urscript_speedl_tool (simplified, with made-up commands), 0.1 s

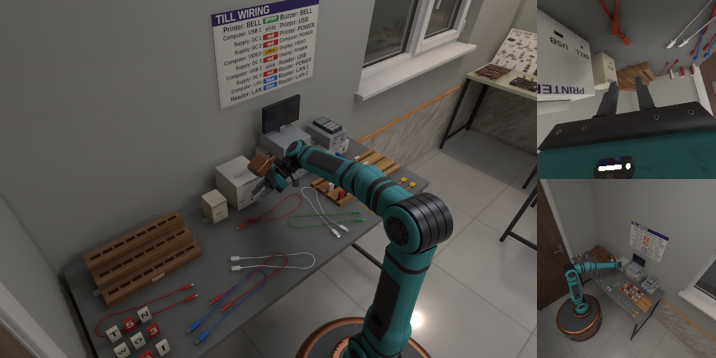R -40 867 938, -71 63 -31, 40 1 -92, 30. Camera 1807, 0 64 77, 100 0 0

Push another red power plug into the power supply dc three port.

speedl(in_tool([0.030, -0.025, 0.123, -0.27, 0.10, -0.27]), a=5)
rq_move(185)
